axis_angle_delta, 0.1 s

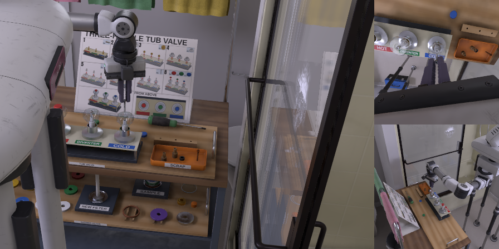R 571 -295 1048, 0 1 -100, 23 -97 -1, 8. Base. Camera -644 -339 1700, 85 -10 -52, -8 -99 7

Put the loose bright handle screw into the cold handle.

position: 0.0 0.0 -0.5; rotation: -0.99 -0.15 -0.06 0.1; gripper: 0.5
base: 0.0 0.0 0.0
